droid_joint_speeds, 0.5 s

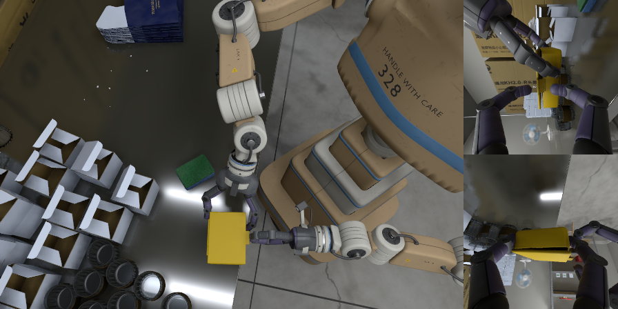R joints 78 18 -77 86 -58 -28 13, 534 -37 133, 48 40 -78, -64 77 0, 82, tips 0 -48 146, 0 51 146. L joints 19 17 -47 99 8 -14 24, 517 25 151, 82 -58 -4, -5 0 -100, 28, tips 0 23 130, 0 -22 131. Torso joints 453. Camera 622 86 932, -22 -30 -93, -83 55 2

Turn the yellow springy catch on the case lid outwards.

[0.00, 0.00, 0.00, 0.00, 0.00, 0.00, 0.00, 0.47, 0.000, 0.000, 0.000, 0.000, 0.000, 0.000, 0.04, -0.05, 0.00, -0.08, -0.01, 0.01, 0.00, 0.80, 0.000, -0.002, 0.000, 0.000, 0.002, 0.001, 0.000]
